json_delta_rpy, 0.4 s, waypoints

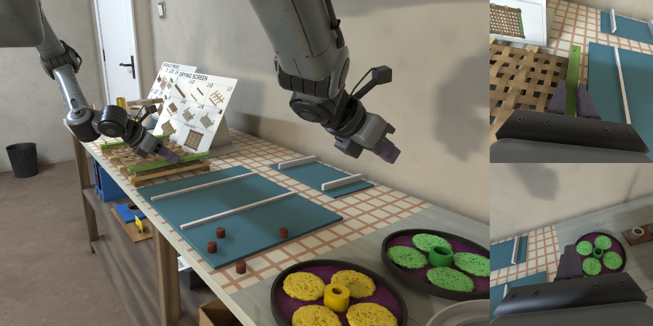R 599 -395 210, 82 -7 -57, -8 -100 0, 0. L 395 213 64, 78 5 -63, 7 -100 0, 23. Base. Camera 50 -813 418, 48 81 -33, 86 -50 0

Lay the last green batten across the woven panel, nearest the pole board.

{"right": {"position": {"x": 0.0, "y": 0.2, "z": 0.0}}, "left": {"position": {"x": -0.1, "y": -0.1, "z": -6.2}, "grip": 0.00}, "base": {"forward": 0.0, "left": -0.1, "turn_left": 0.0}}
